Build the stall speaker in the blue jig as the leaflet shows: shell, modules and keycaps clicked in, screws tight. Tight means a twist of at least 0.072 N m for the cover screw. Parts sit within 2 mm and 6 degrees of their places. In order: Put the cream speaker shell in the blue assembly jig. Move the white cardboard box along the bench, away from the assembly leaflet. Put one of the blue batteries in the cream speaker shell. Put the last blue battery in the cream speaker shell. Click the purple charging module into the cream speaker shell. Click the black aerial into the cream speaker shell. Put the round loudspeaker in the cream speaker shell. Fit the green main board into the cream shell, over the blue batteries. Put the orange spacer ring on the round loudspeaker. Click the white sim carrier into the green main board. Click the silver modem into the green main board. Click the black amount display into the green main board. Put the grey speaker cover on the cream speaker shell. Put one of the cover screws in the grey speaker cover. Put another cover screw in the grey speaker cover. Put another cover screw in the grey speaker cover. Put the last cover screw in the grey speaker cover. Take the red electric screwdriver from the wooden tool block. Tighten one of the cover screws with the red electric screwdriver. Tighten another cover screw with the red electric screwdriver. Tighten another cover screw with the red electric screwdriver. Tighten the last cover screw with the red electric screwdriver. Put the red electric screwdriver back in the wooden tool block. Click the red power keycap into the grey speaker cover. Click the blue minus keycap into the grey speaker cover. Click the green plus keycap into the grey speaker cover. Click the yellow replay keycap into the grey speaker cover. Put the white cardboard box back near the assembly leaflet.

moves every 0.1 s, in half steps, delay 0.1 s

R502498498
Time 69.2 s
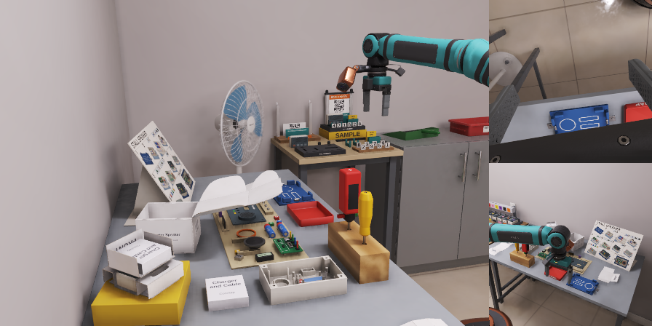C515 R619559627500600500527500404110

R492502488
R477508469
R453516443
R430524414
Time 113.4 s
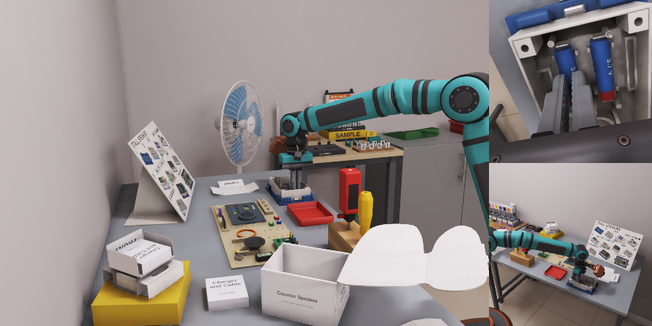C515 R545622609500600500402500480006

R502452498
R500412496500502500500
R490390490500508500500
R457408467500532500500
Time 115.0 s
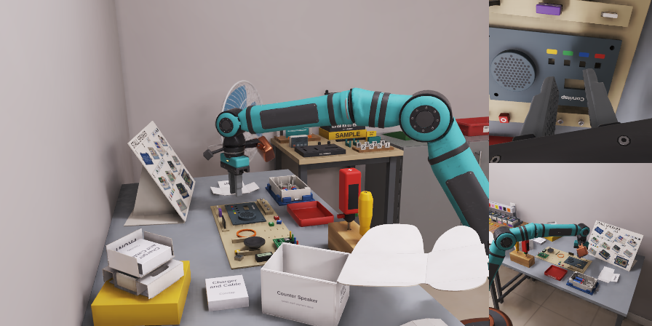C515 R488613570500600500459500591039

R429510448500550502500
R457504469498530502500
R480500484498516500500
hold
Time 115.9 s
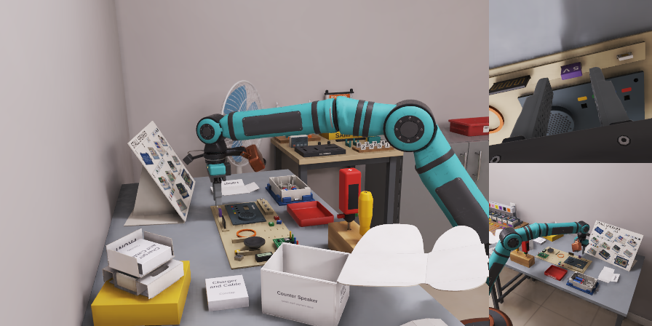C515 R479615563500600500481500598039

R502544498
R502542498
R502530498
hold
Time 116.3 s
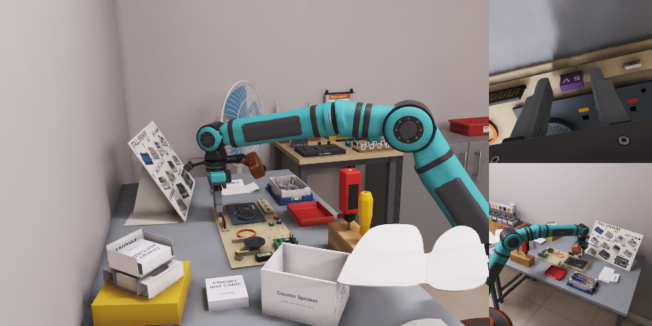C515 R479622563500600500481500598039

hold
R502498500502500502462
hold
hold
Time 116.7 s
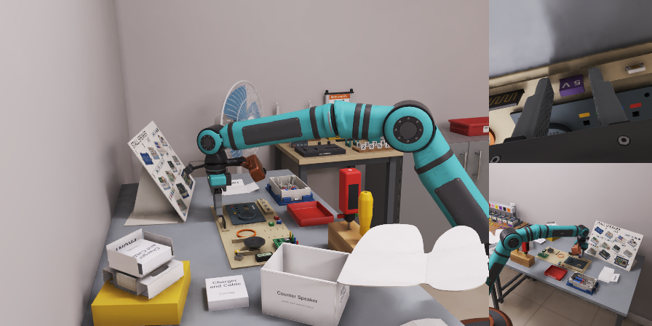C515 R478623563500600500481500598026

R504496498
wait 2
R502474498
R506452500
R524424513
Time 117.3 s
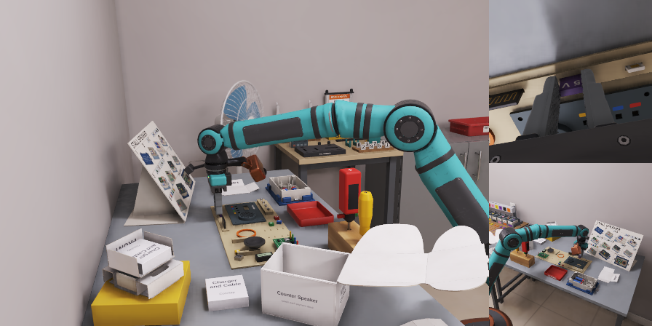C515 R479623563499600500481499598023

R545410527
R579426550
R607452566500498500500
R626478579
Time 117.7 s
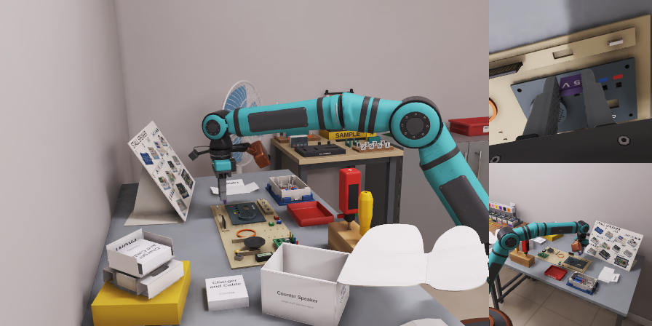C515 R486610568499600500481499598023

R634492583
R638500583
R638502585
R638502585
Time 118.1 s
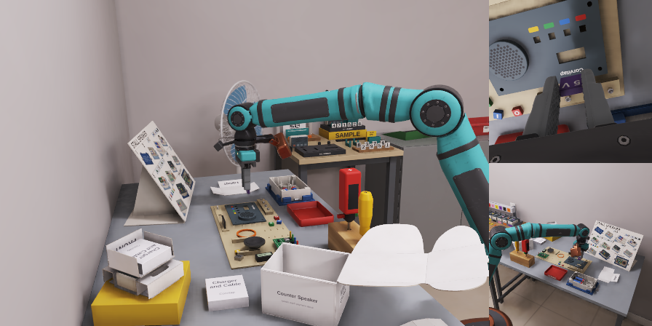C515 R504609580499600500480500598023

R638500585
R638500585
R638500583
R630502581
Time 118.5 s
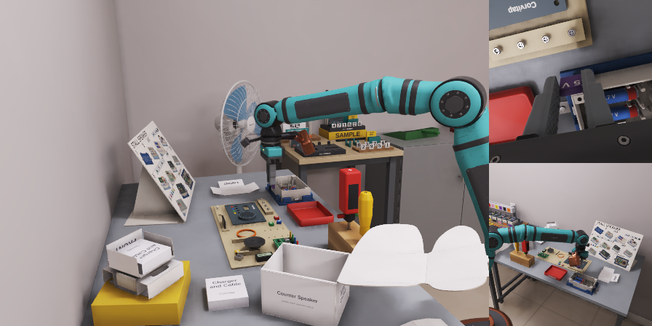C515 R528610595499600500480500598023

R620502575
R599502560
R575498544
R547498527
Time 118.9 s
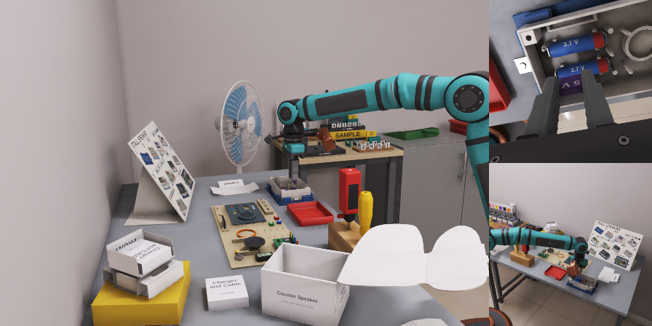C515 R544611606499600500480500598023

hold
hold
hold
hold
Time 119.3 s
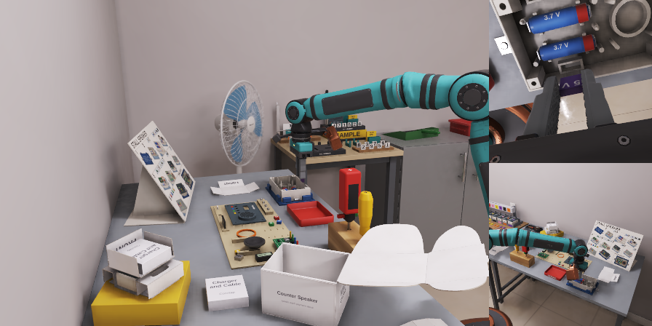C515 R550611610500600500480499598023

R502516498500498500500
R502534498
R502548496
R502548498
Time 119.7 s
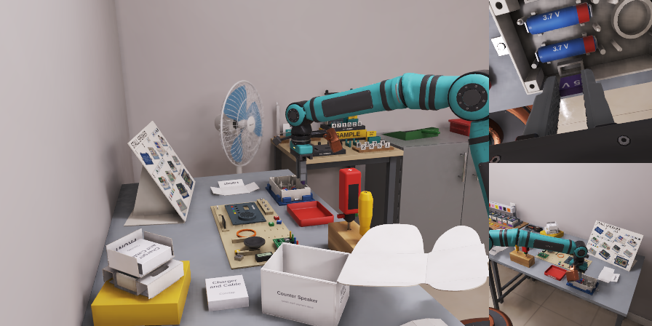C515 R550614610500600500480500598023

R502540498
R502532498
R502520498
hold
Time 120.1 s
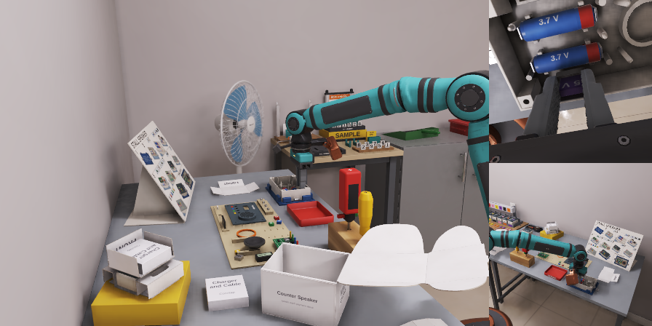C515 R550621609500600500480500598023

hold
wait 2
R502498498498500500500
R502498498498500500510
R502498498498500500506
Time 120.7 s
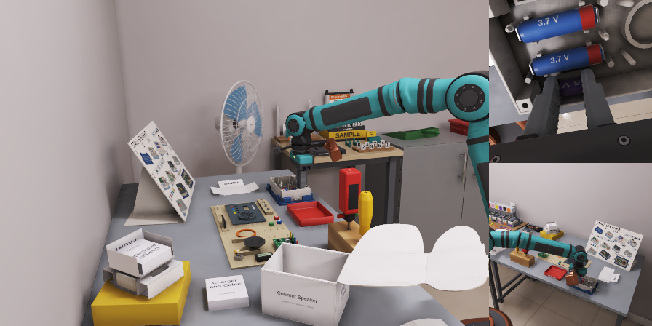C515 R550621609500600500480500598023

R502498498500500500500
hold
hold
hold
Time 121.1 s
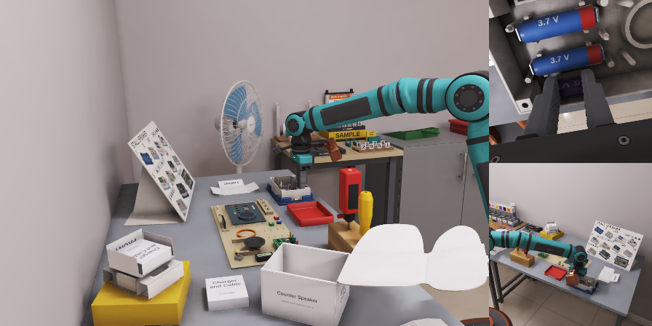C515 R550621609500600500480500598025

hold
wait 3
R502474500
R502450500
R500412496
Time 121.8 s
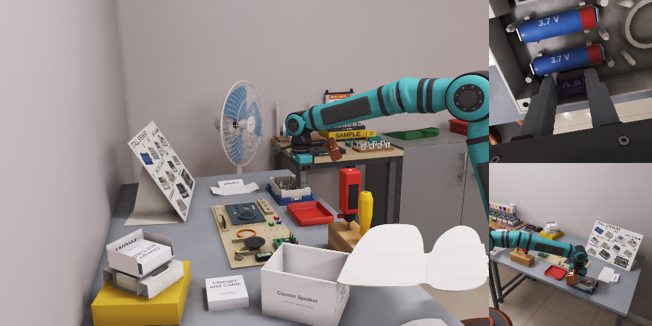C515 R550620609500600500480500598029

R492390488
R465396461
R435420433
R410460408
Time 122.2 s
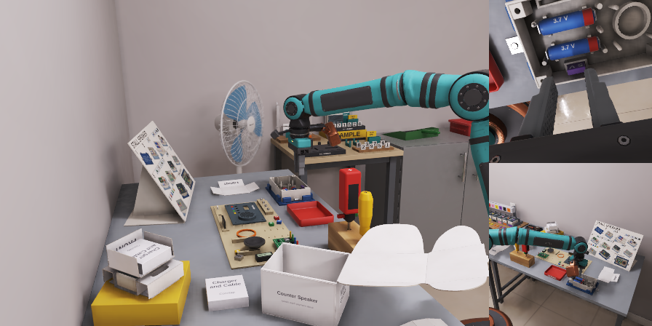C515 R547605606500600500480500598029

R396492394500500500505
R392512388
R390520384500500502505
R388524384
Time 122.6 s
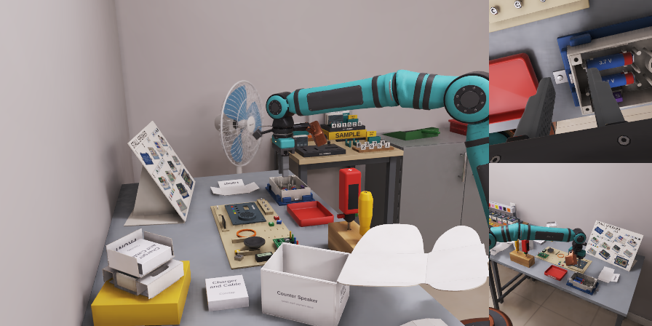C515 R531604590501600500480500598039

R388524384498500502505
R388524384
R388526384498500500505
R388524384
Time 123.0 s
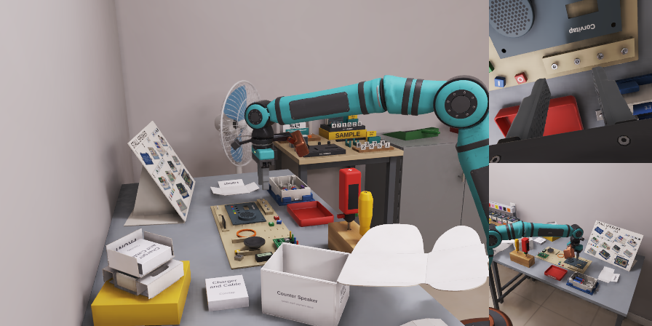C515 R511608570500600500480500598049

R388524384500500502505
R394524390
R402520398500500502510
R420516416
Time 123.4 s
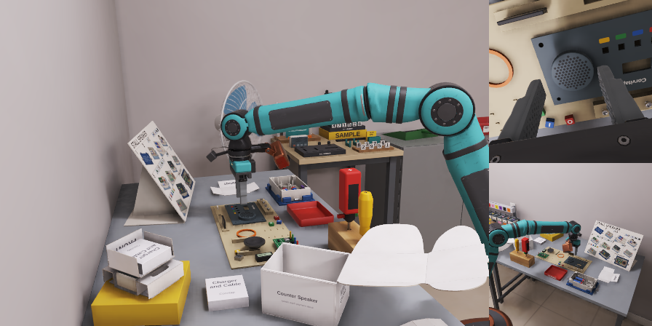C515 R494612552500600500480500598064

R439512437
R465506461
hold
hold
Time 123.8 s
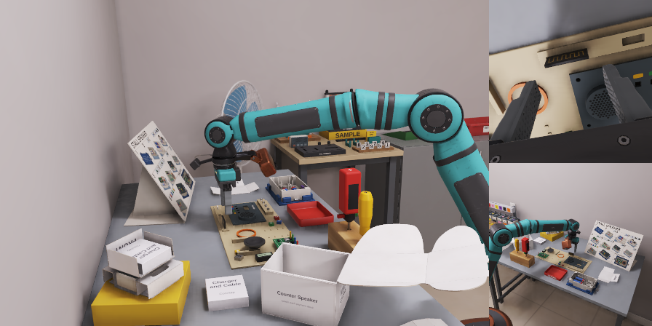C515 R486614544500600500480500598064

hold
hold
R500514498
R498532498
R498544498
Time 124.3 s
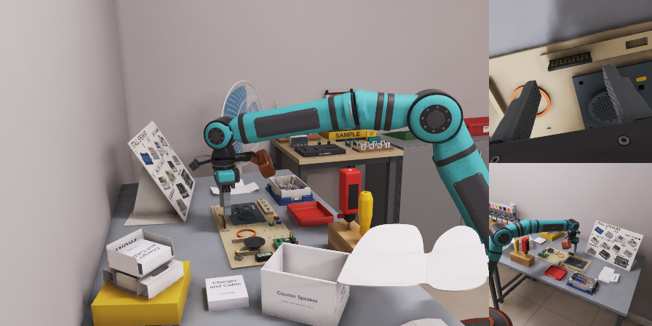C515 R486615544500600500480500598064

R500544498
R502528498
hold
hold
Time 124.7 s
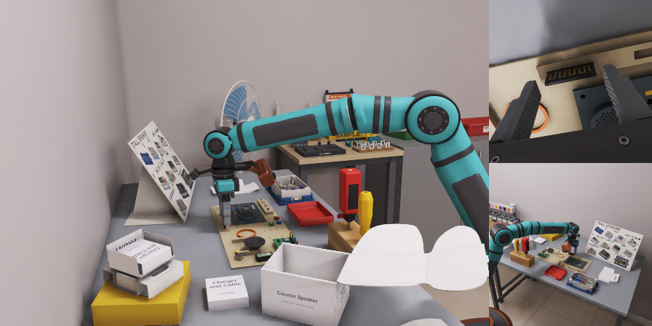C515 R485622544500600500480500598064

R502500498500498500460
R502498498500498500460
R502498498500500500460
R502498498500500500490
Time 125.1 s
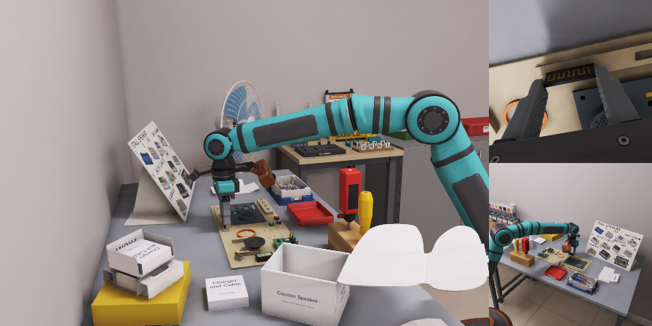C515 R485622544500600500479500598049

R502498500500500500490
R502498500500500500490
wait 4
R504474498
R506448502
R520420520
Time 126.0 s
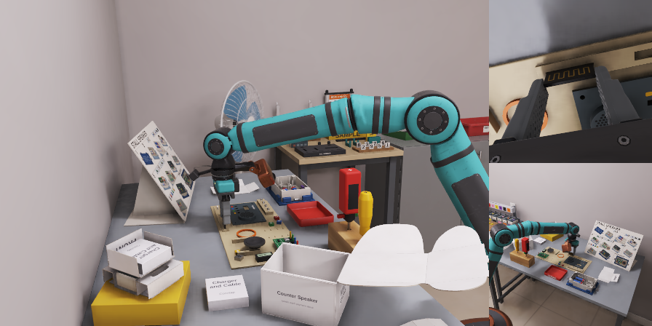C515 R485620544500600500480500598049

R539408547
R564428581
R584456606
R595482622
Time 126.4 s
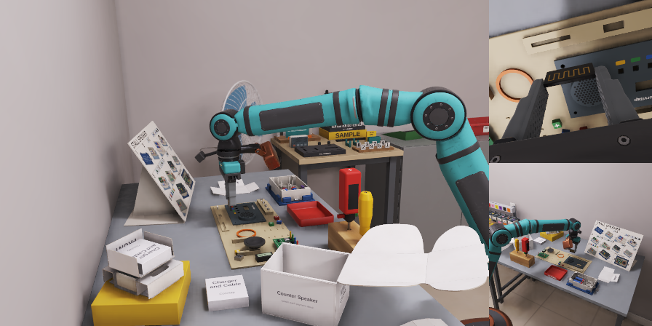C515 R491609552500600500480500598049

R601494628
R605502632
R605502632
R605502632
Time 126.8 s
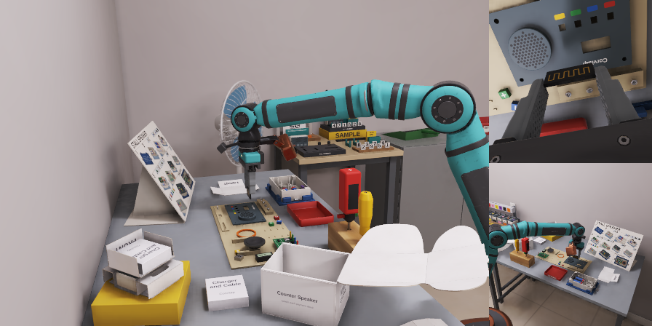C515 R507609573500600499479501598049

R603502632
R599502626
R593502618
R578500596
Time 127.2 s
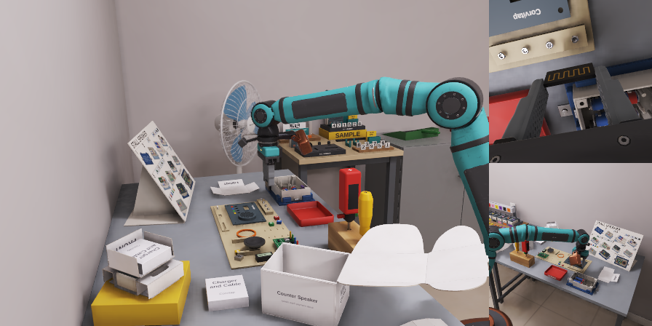C515 R524610596500600499479501598049

R560500573
R537498545
R520498522
hold
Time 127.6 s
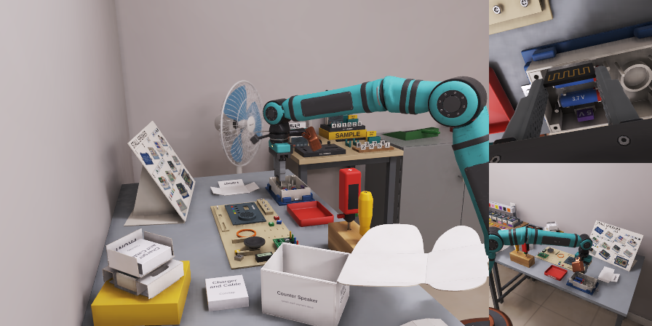C515 R531610605500600500479500598049

hold
hold
R504516498
R504536498
R504548498
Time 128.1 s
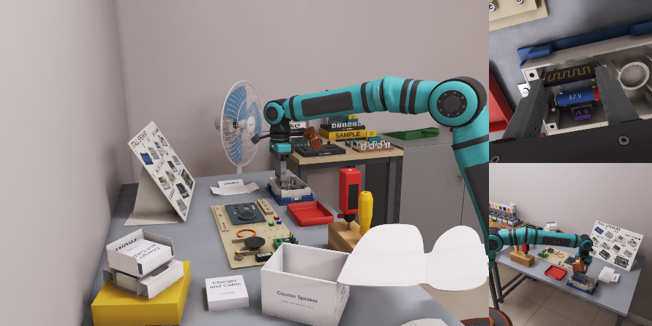C515 R531610606500600500480500598049

R504548500
R504540500
R502530500
R502518498
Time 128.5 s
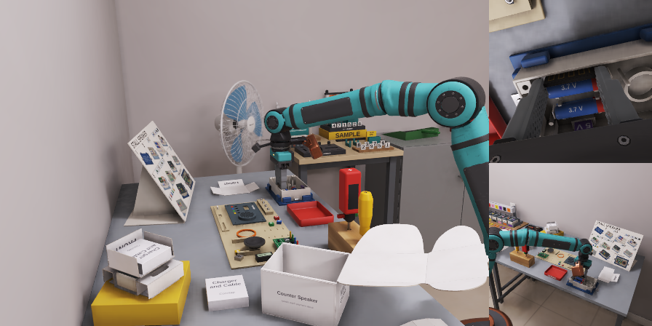C515 R532619606500600500480500598049

hold
hold
hold
R502500500500500500510
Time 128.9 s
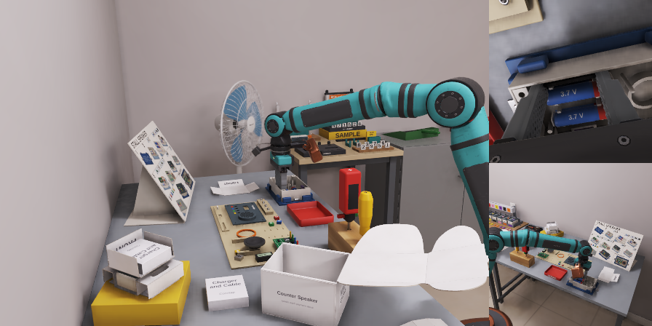C515 R532621606500600500480500598049

R502500500500500500505
hold
hold
hold
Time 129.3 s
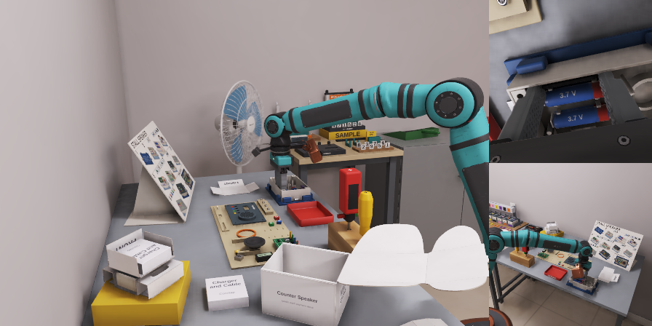C515 R532621606500600500480500598054

R502496498
R502496498
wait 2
R502474498
R502448496
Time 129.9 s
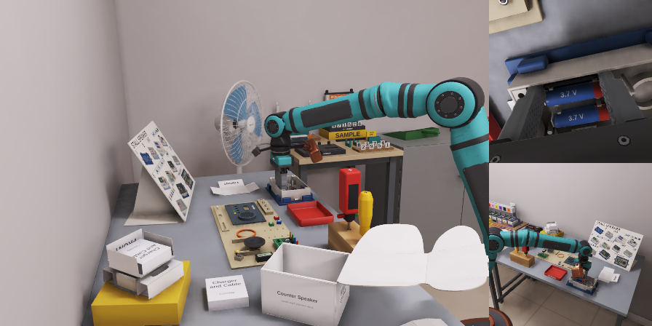C515 R532621606500600500480500598054

R500414486500496502500
R495396468500486502500
R484408430500470500500
R474438391500452500500
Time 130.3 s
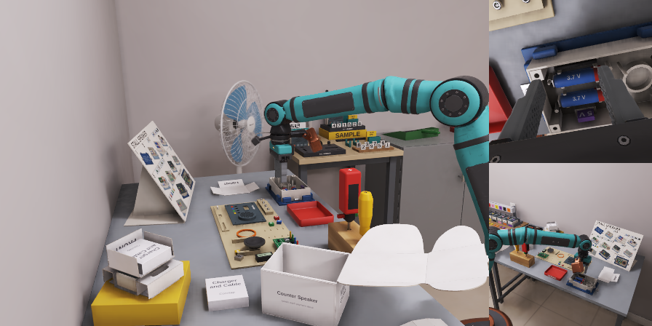C515 R531609603499600500476500597054

R465470361500440500500
R465490347500432500503
R463500343500430500500
R463504341500430500500
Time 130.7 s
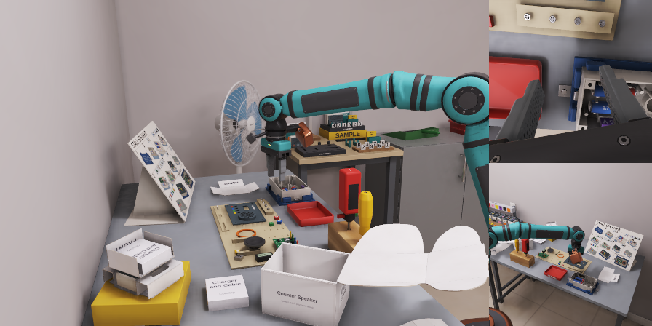C515 R526604582500600500447500585057

R461506339500430502500
R461508339498430502504
R461506339498430502500
R463506339498430500503
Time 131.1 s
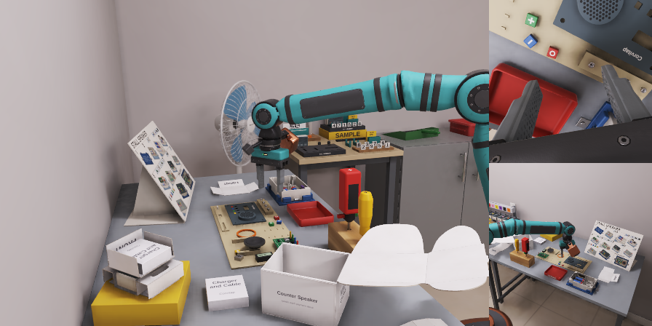C515 R520605557500600500419500558061

R461506339500430500500
R461506339500430500500
R461508339500430502500
R463508341498430502504
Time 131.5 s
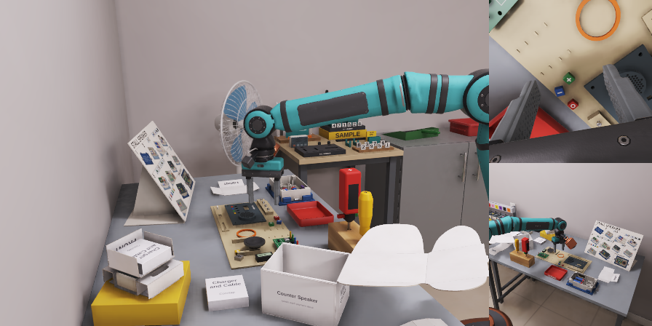C515 R513607532500600501403500523064

R465512351498434502500
R469520367498440500504
R476532401498458500500
R487540440498474500500
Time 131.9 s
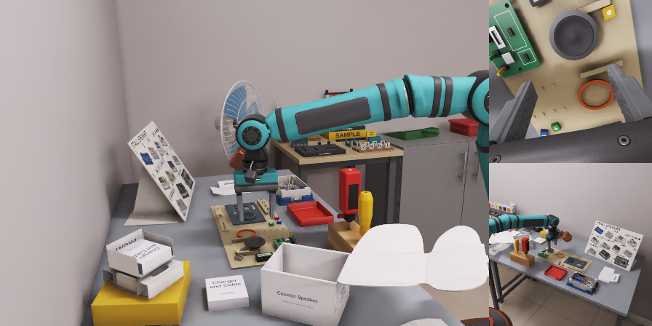C515 R507610508500600500401500485072

R495532472
hold
R502506496
R502500498
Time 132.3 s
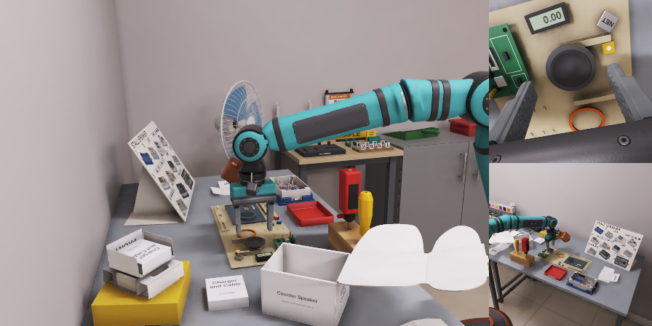C515 R506615504500600500402500480072

hold
hold
R502516498
R502532498
R502544498
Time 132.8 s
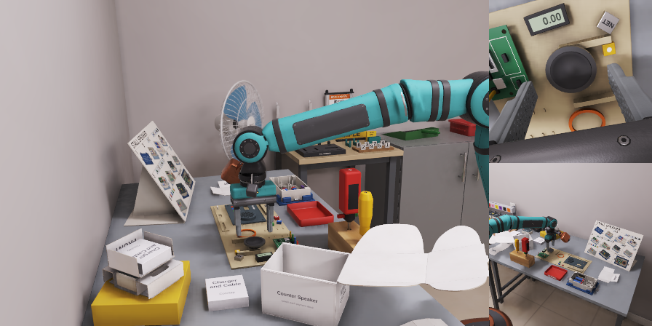C515 R507617504500600499402500480072

R500544500502500502500
R502530500
R502516500
R502504498500500500500
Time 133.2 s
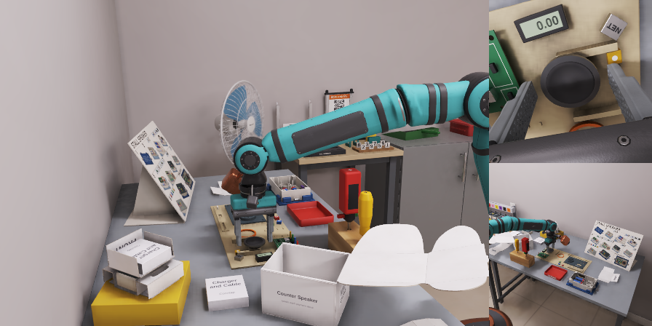C515 R506623504500600500402500480072

R502500498500500500460
R502498498500500500460
R502496498500500500460
R502496498500500500490
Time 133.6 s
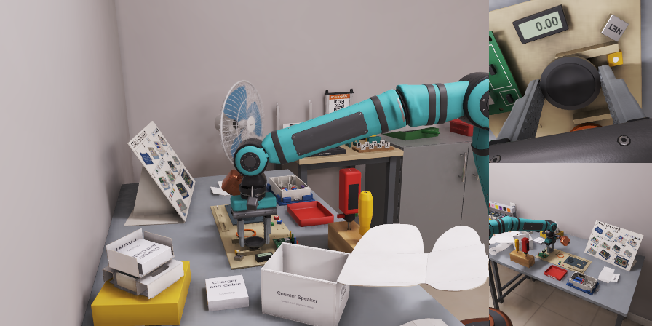C515 R506623504500600500402500480056

R502496498500500500490
R502496500500500500490
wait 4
R504472500
R504446506
R511418532
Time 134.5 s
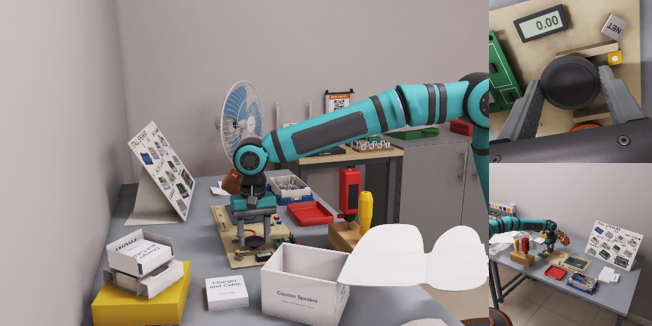C515 R506622504500600500402500480056

R521408568
R532428611
R539458641
R545484661
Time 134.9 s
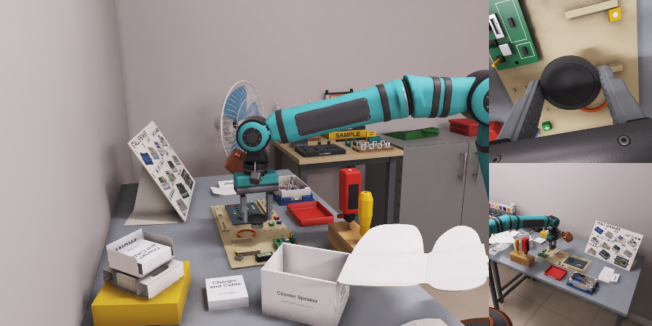C515 R510609519500600500402500480056

R546494669
R548498673
R548498673
R548500673
